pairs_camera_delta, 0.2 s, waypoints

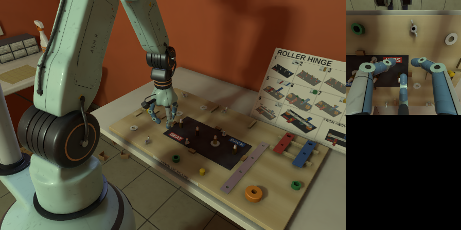R -25 22 950, 5 82 57, -31 -53 79, 40, tips 0 -28 147, 24 14 146, -24 14 147. Base. Camera 650, -4 -82 -57

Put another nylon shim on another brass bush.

position x=-52 y=-8 z=+17 rotation rx=+0.1 ry=-0.3 rz=+0.3 grip=+1 index index_x=+0 index_y=+0 index_z=+0 middle middle_x=+1 middle_y=-1 middle_z=+0 | base forward=+0 left=+0 turn_left=+0.0
